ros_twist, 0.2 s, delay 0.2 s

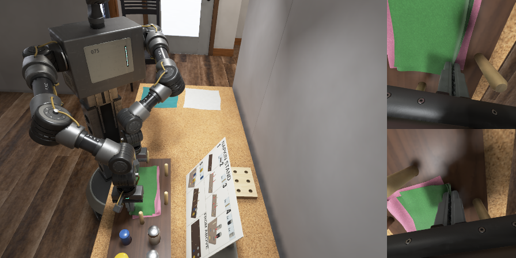R 598 -215 48, 0 0 -100, -61 -79 0, 2. L 436 -94 49, 0 0 -100, -61 -79 0, 3. Base. Camera 1128 -414 934, -55 53 -65, 65 75 6

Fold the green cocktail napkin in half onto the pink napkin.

right_twist: {linear: {x: 0.000, y: -0.005, z: 0.000}, angular: {x: 0.00, y: 0.00, z: 0.00}}
right_gripper: {position: 0.000}
left_twist: {linear: {x: -0.004, y: -0.003, z: -0.002}, angular: {x: 0.00, y: 0.00, z: 0.00}}
left_gripper: {position: 0.000}
cmd_vel: {linear: {x: 0.000, y: 0.000}, angular: {z: 0.00}}
